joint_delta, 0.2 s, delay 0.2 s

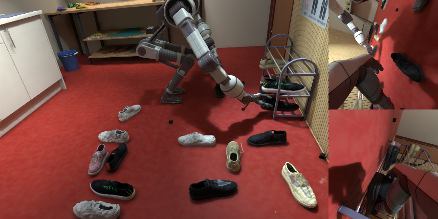R joints 84 42 -89 63 -115 -32 102, 869 -301 111, 93 -13 -33, 13 99 -1, 62, tips 20 15 153, 30 99 154, 6 97 154. L joints 45 76 -59 128 -7 -13 -4, 471 242 247, 58 1 -81, -1 100 1, 108, tips 21 6 153, 30 -122 155, 6 -122 155. Torso joints 50. Base. Camera 470 -2038 1109, -23 83 -51, 97 21 -11

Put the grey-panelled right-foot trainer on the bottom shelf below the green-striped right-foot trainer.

R523470473441477495556502t500499500i500501500m500501500 L500500500500500501500500t500499500i500500500m500500500 B500500500
